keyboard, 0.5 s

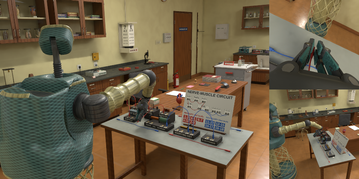R 3 723 1890, -36 69 -63, -87 0 49, 11. Base. Camera 817, -1 24 97, 100 4 0

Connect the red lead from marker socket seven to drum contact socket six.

> d21 r42 w36 i17 e2 l10 x5
